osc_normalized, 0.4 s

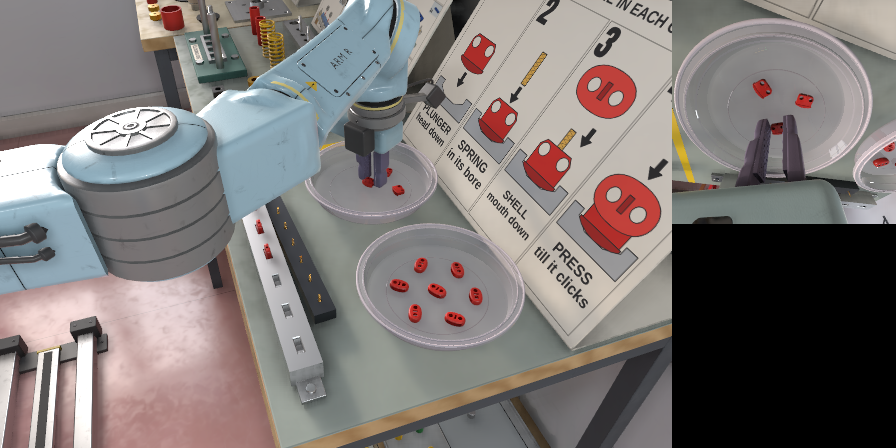R 721 173 25, 5 0 -100, 50 -87 2, 15. Base. Camera 499 -358 445, 22 72 -66, 95 -31 -2

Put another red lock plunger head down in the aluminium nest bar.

[-0.121, -0.097, 0.119, 0.034, -0.402, -0.139, 0.86, 0.000, 0.000, 0.000]
